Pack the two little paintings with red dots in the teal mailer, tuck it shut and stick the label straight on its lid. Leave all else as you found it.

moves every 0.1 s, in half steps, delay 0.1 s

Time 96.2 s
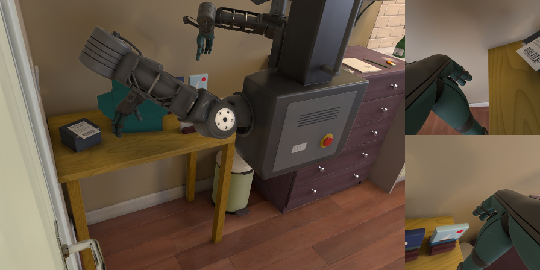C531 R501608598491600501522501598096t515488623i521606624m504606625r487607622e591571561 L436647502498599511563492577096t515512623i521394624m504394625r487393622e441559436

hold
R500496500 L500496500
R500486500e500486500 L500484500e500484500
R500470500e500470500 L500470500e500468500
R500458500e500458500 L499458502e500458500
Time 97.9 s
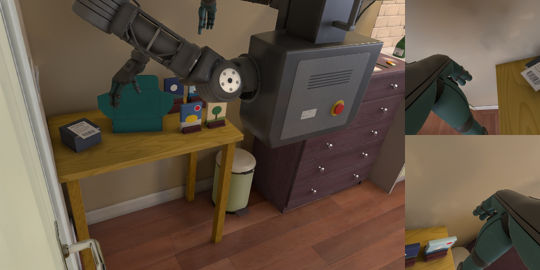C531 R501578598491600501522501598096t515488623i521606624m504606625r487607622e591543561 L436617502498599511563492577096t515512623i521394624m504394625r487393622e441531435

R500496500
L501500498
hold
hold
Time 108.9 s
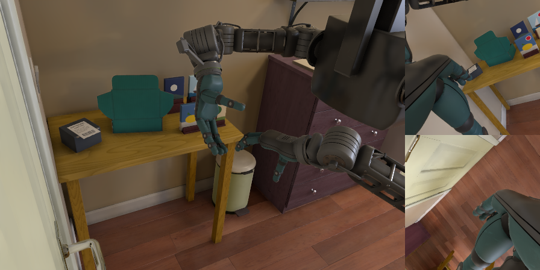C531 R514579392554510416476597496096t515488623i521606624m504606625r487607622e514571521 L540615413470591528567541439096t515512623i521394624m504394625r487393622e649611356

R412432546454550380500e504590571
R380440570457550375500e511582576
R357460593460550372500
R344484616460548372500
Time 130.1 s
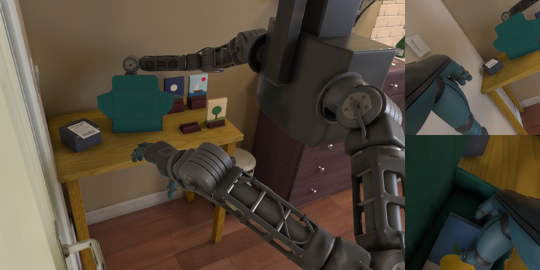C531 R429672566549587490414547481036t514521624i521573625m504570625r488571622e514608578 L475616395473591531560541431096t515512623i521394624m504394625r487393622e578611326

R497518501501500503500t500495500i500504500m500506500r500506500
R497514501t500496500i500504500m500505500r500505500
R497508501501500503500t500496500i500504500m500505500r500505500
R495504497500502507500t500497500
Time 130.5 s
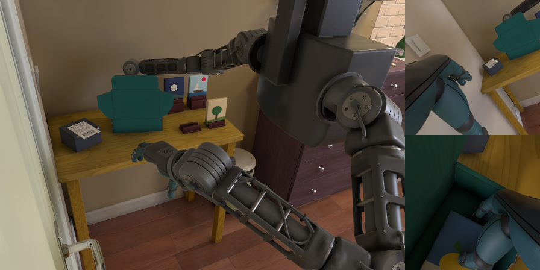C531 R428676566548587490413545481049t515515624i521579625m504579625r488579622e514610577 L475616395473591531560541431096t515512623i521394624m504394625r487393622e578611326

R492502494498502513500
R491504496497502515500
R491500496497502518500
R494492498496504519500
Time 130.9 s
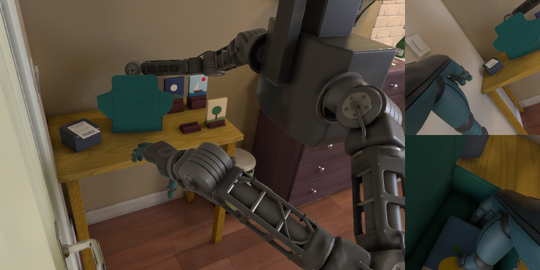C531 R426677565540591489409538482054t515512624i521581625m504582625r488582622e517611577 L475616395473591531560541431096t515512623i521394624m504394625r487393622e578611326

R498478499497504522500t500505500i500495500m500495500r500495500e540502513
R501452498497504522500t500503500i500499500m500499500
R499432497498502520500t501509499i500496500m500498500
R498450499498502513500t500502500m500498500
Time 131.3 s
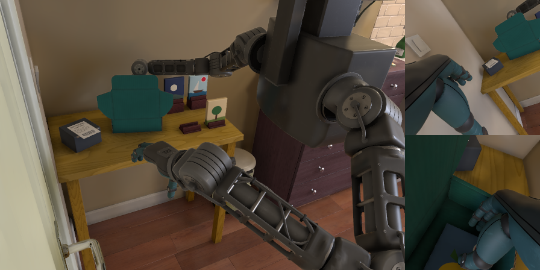C531 R425672565525596486404523484049t515515624i521579625m504579625r488579622e525612579 L475616395473591531560541431096t515512623i521394624m504394625r487393622e578611326

Rt500506500i500496500
Rt500498500i500499500
R500500500t500498500
hold
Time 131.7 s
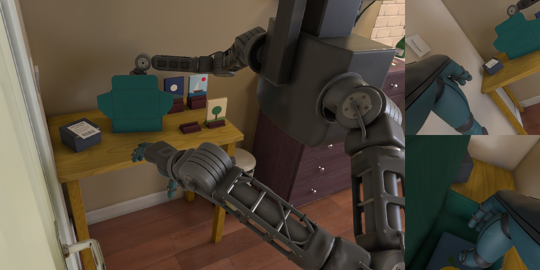C531 R424666565519597485403517485042t515520624i521576625m504577625r488577622e528612580 L475616395473591531560541431096t515512623i521394624m504394625r487393622e578611326

hold
hold
R502502501
hold
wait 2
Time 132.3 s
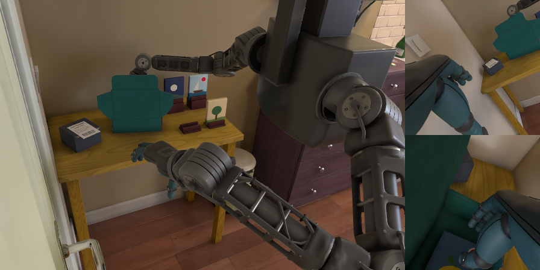C531 R425666565519597485403517485045t515517624i521576625m504577625r488577622e528612580 L475616395473591531560541431096t515512623i521394624m504394625r487393622e578611326

R526470515503510502500t500502500r500496500
R555440533507520507500t500508499i500496500m500498500
R571428542509524508500t500502500i500499500m500499500
R569430541508524506500t500509499i500495500m500497500
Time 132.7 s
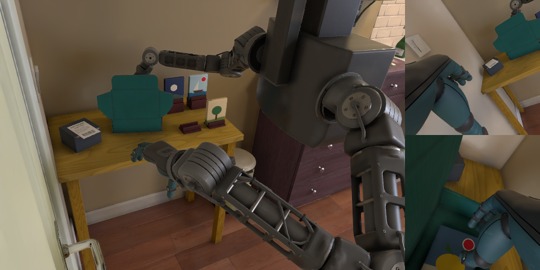C531 R432658570514598487401514495039t515521624i521574625m504576625r488574622e536612581 L475616395473591531560541431096t515512623i521394624m504394625r487393622e578611326

R565428540508524506500t500500501i500499500m500499500
R565428540508524506500t500508499i500495500m500497500
R566430541508524506500t500496501i500501500e562500492
R565432540507524507500e558498489
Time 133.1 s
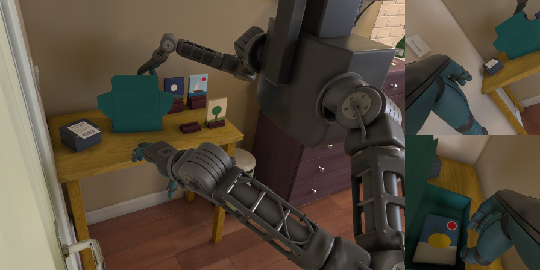C531 R446642579508599491401509514031t515526624i521571625m504574625r488574622e552614580 L475616395473591531560541431096t515512623i521394624m504394625r487393622e578611326

R563438539507526507500
R563448539507526507500
R563462539508528510500
R561474538506528512500
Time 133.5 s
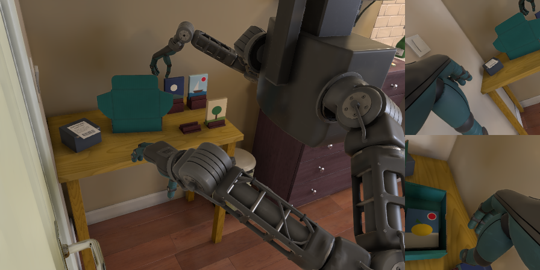C531 R460630588500600496406501534037t515521625i521573625m504573625r488574622e564615576 L475616395473591531560541431096t515512623i521394624m504394625r487393622e578611326

R559486534505530513500
R558496533506532516500
R558502535505532518500
R558506535505532518500e552522439
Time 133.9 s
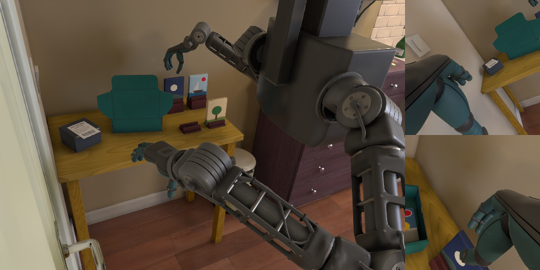C531 R473627596488599502417489555037t515521625i521573625m504573625r488574622e576620566 L475616395473591531560541431096t515512623i521394624m504394625r487393622e578611326

R556506534506532516500
R558504533506532516500
R558504533505532518500
R558506533505532518500
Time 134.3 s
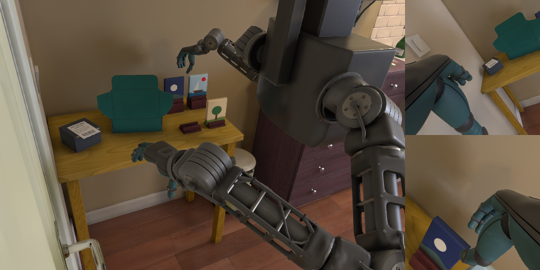C531 R485628603477597510435477572037t515521625i521573625m504573625r488574622e587626552 L475616395473591531560541431096t515512623i521394624m504394625r487393622e578611326

R556506534506532516500
R556506534506532516500e527508441
R555506533505532518500e540488452
R553506532504530515500e542478464
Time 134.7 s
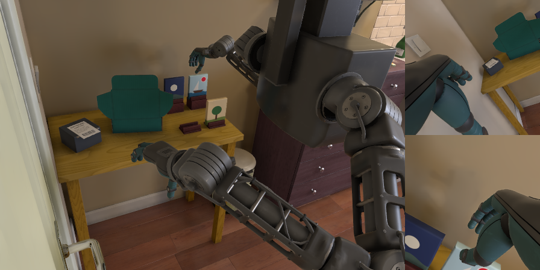C531 R497629611468593520457467584037t515521625i521573625m504573625r488574622e592630537 L475616395473591531560541431096t515512623i521394624m504394625r487393622e578611326

R532504520503518509500e525486478
Re508496491
hold
hold
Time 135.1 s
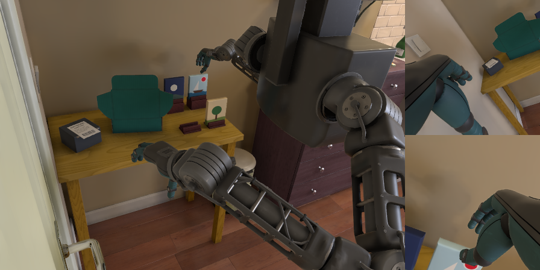C531 R503630615465590525469464588037t515521625i521573625m504573625r488574622e597627532 L475616395473591531560541431096t515512623i521394624m504394625r487393622e578611326

R495524511500502500500e508490510
R491546523500504500500t500503500i500497500m500497500r500497500e515478520
R492552521t500506499i500498500m500499500e514478519
R495548514500502500500t500502500i500497500m500498500e512482511
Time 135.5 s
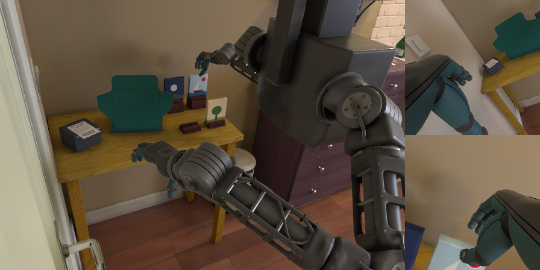C531 R502636618466590526471464588034t515522625i521572625m504571625r488572622e599625534 L475616395473591531560541431096t515512623i521394624m504394625r487393622e578611326

R497546505t500506499i500498500e513484506
R499540502t500499500i500501500m500501500e512484504
R500526500i500500501m500499500e508490503
hold
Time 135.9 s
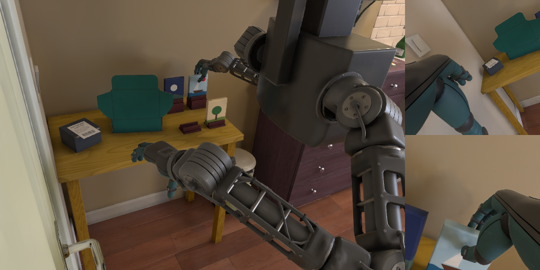C531 R502645619466590526471463589030t515526624i521571625m504571625r488571622e601621536 L475616395473591531560541431096t515512623i521394624m504394625r487393622e578611326

Ri500499500m500499500
Rt500504500i500493499m500495500r500495500
hold
Ri500495500m500495500r500495500
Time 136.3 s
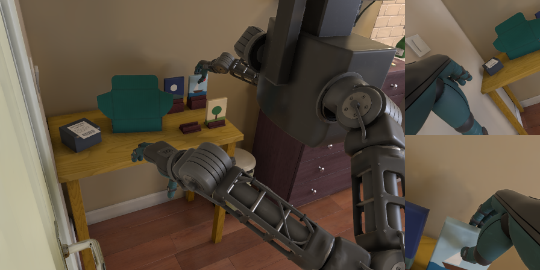C531 R502646619466590526471463589026t515526624i521567625m504568625r488568622e602621536 L475616395473591531560541431096t515512623i521394624m504394625r487393622e578611326

Rt500503500i500496500m500495500r500495500
Rt500503500i500496500m500495500r500495500
Rt500503500i500496500m500495500r500495500
Rt500499500i500496500m500495500r499500500
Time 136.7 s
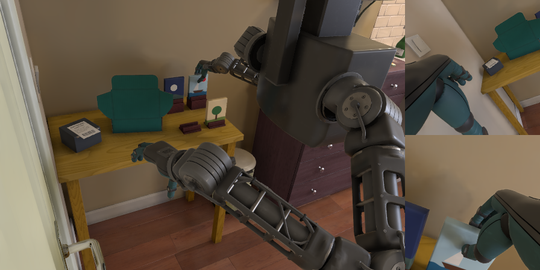C531 R502646619466590526471463589017t515529624i521561625m504562625r488563622e602621536 L475616395473591531560541431096t515512623i521394624m504394625r487393622e578611326

Ri500496500m500499500
Ri500495500m500501500
Rt500506499i500499499m500499499r500499500
Rt501514497i500495498m500496499r501498499
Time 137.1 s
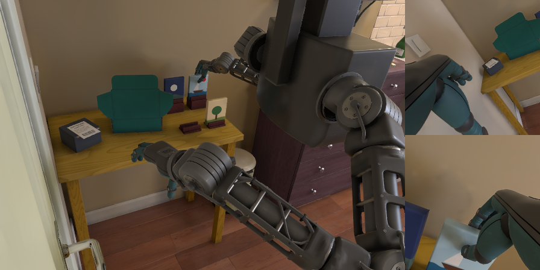C531 R502646619466590526471463589017t515527624i521558626m504560625r487563622e602621536 L475616395473591531560541431096t515512623i521394624m504394625r487393622e578611326

Rt502521494i499492496m500493498r501497499
Rt502520494i499489496r500497499
Ri499488496m501493497
hold
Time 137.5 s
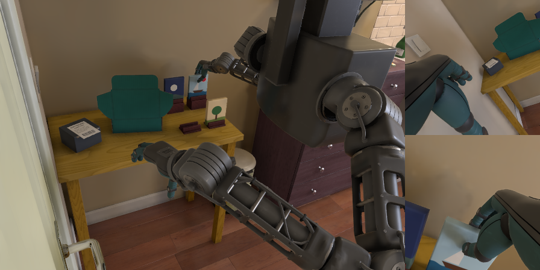C531 R502646619466590526471464589012t516532624i521558625m504559625r487561621e602621536 L475616395473591531560541431096t515512623i521394624m504394625r487393622e578611326

hold
R500478500e510478517
R501458498e522454532
R502450494e527446531
R504456483498498499500e524452519
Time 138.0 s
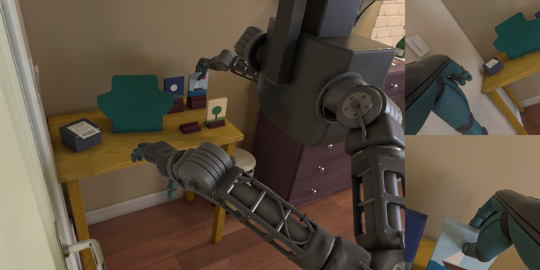C531 R502641618466590526471464589011t516531624i521557625m505558625r487560621e604616540 L475616395473591531560541431096t515512623i521394624m504394625r487393622e578611326

R509474460493492495500t501520493m500494498r501499500e531444507
R507492444490488490500e528456498
R483500440490486483500e498494513
R453498441491484474500e463532540
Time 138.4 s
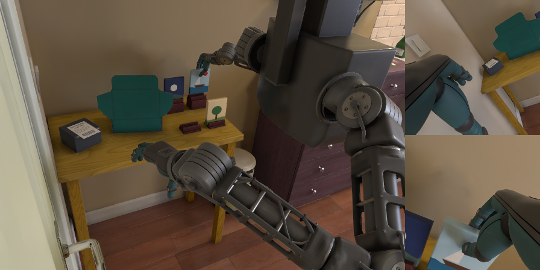C531 R503635611468592521466468588011t516531624i521557625m504557625r488560621e610605542 L475616395473591531560541431096t515512623i521394624m504394625r487393622e578611326

R434494444494484469500e429556560
R426492449496486468500e398570570
R424494452495486465500e377572573
R423494454495486465500e372546576
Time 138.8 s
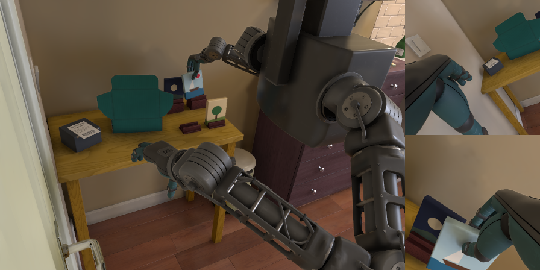C531 R491635598486598513451482585011t516531624i521557625m504557625r488560621e596616553 L475616395473591531560541431096t515512623i521394624m504394625r487393622e578611326

R423494454494486467500
R427494454494484469500
R432496458492482473500e401464575
R434500462490480476500e410462559
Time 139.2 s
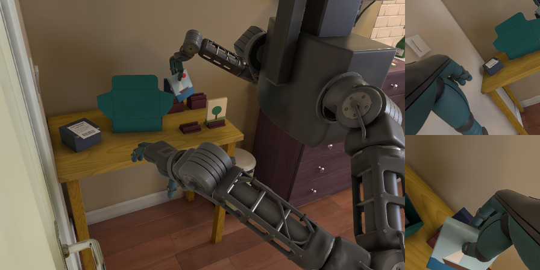C531 R475634588510599509438499579011t516531624i521557625m504557625r488560621e570620570 L475616395473591531560541431096t515512623i521394624m504394625r487393622e578611326

R438504467488476479500e418472541
R441504469485474483500e428480526
R447508475481474485500e439486518
R449510479479472488500e448488512
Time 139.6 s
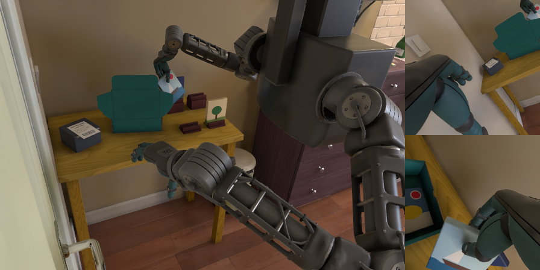C531 R462634581525597503427516566011t516531624i521557625m504557625r488560621e552613580 L475616395473591531560541431096t515512623i521394624m504394625r487393622e578611326

R450510480480472491500e453488509
R449508479479472492500r500498499
R450512480479472492500
R450512480480472491500
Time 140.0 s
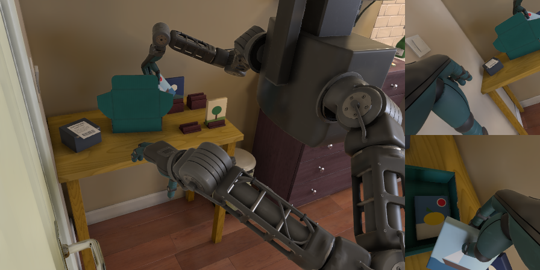C531 R451636576533594494417532546011t516531624i521557625m504557625r488559621e540610583 L475616395473591531560541431096t515512623i521394624m504394625r487393622e578611326

R452510479480472491500
R449510479478470490500
R449512479478470490500
R450512480479472492500
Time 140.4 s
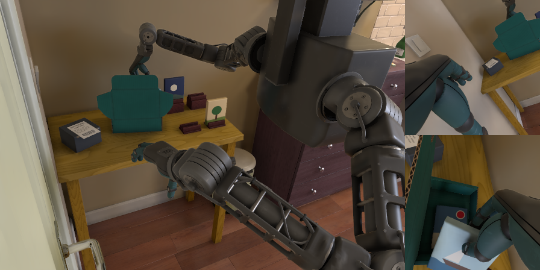C531 R441638571542590487412543521011t516531624i521557625m504557625r488559621e529605584 L475616395473591531560541431096t515512623i521394624m504394625r487393622e578611326

R452512479479472492500
R455510481481474492500
R471504489489484495500
hold
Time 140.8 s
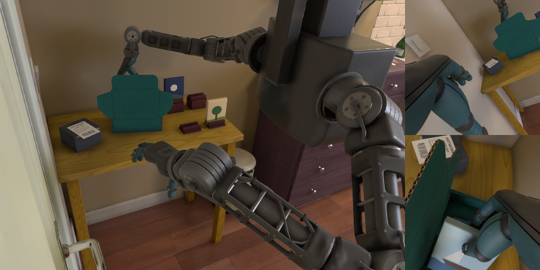C531 R430641566551585484414550494011t516531624i521557625m504557625r488559621e516597584 L475616395473591531560541431096t515512623i521394624m504394625r487393622e578611326

hold
hold
R499534502502496501500
R502566501506490502500
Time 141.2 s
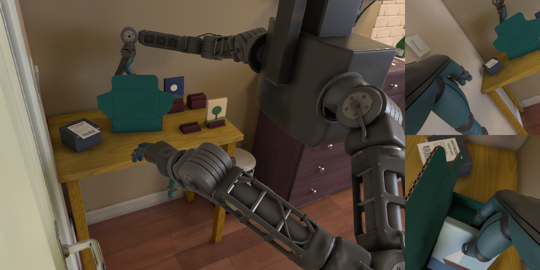C531 R429641566552584483414551492011t516531624i521557625m504557625r488559621e514596584 L475616395473591531560541431096t515512623i521394624m504394625r487393622e578611326

R509576501504492501500
R512568501502496501500e511518498
R512552504
R512534504t500515495i500492497m500496498r499500500
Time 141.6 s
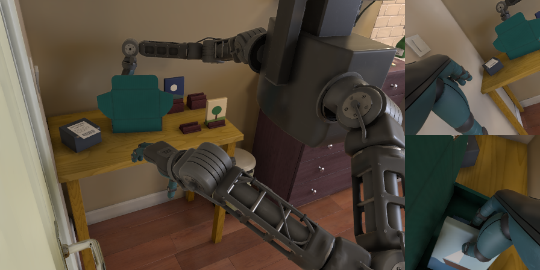C531 R430655566552585488414550488011t516531624i521557625m504557625r488559621e515599583 L475616395473591531560541431096t515512623i521394624m504394625r487393622e578611326

R504520501499498502500t500505499i500497499m500498499r499500500
R496516499499494502500t500499500i500501500m500501500r500501500
R491516499499494502500t500497500i500503500m500503500r501503500
R491516499499494502500t500500499i499500500m500501500r501501500
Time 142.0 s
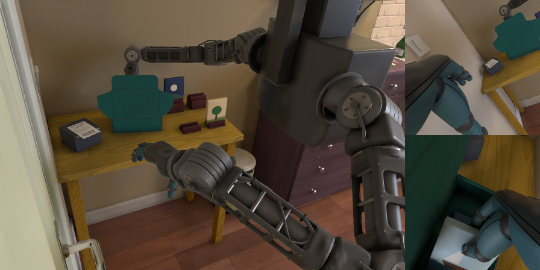C531 R432661566551585489414550486013t516530625i521558625m504558625r487560621e517602582 L475616395473591531560541431096t515512623i521394624m504394625r487393622e578611326

R493516500498494503500t500499500i500501500m500502500r500502500
R493516500499494504500t500494500i500507500m500508500r500506500
R493518500499496504500t499489500i500513499m500512500r500510500
R493520500t499493500i500510499m500507500r500506501
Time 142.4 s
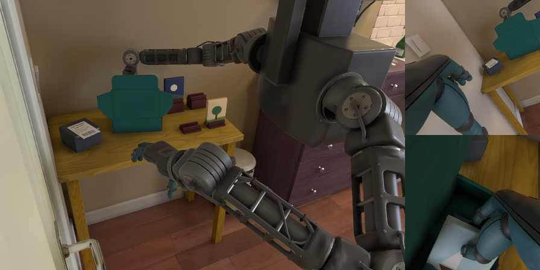C531 R430665566550586491414548482020t516527624i521562626m504562625r488563621e515603581 L475616395473591531560541431096t515512623i521394624m504394625r487393622e578611326

R496522499t499494500i500509500m500508500r500508501
R496522499501502503500i500505500m500506500r500507500
R496522499t500497500i500505500m500507500r500508500
R497520501499500502500t500496500i500504500m500505500r500506500
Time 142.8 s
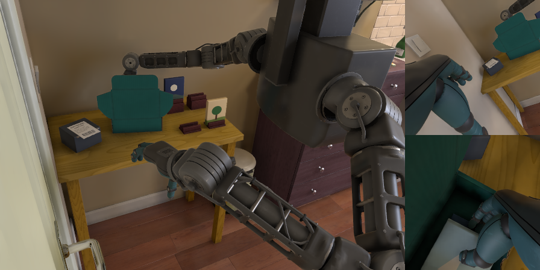C531 R428670566548587491413546482041t515518624i521575625m504574625r488574622e515605580 L475616395473591531560541431096t515512623i521394624m504394625r487393622e578611326

R497512501499500502500t500496500i500504500m500505500r500505500
R498508499499500504500t500495500i500504500m500505500r500504500
R495506497500502507500m500503500
R493504495499502512500
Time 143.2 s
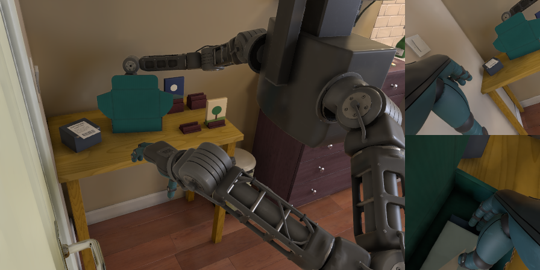C531 R428673566547588490412544482051t515514624i521580625m504580625r488581622e515606579 L475616395473591531560541431096t515512623i521394624m504394625r487393622e578611326

R489502495497502515500
R490502498497502518500
R494492498498504520500
R501478498497504522500t500505500i500496500m500495500r500496500
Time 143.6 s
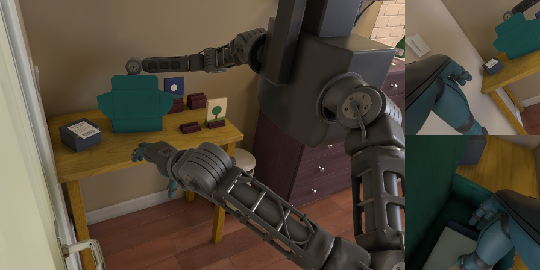C531 R425673565537592488408535483055t515512624i521581625m504582625r488582622e518608579 L475616395473591531560541431096t515512623i521394624m504394625r487393622e578611326

R501450498497504522500t500507500i500497500m500498500
R498432499498504520500t500504500i500496500m500496500
R498450499498502513500t500506499i500496500e523494509
Rt500499500i500500501m500499500
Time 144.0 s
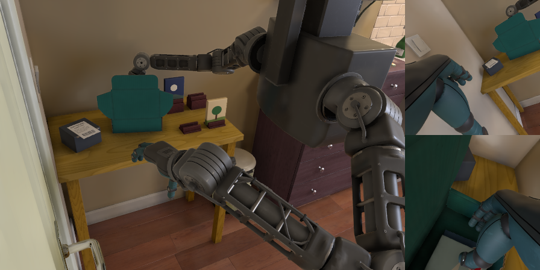C531 R424664565521597486403519486046t515517624i521578625m504578625r488578622e527610581 L475616395473591531560541431096t515512623i521394624m504394625r487393622e578611326

Rt500499500i500500501
Ri500501500
R502504501t500497500i500502499m500502500r500502500
R516522509501496503500i500502500
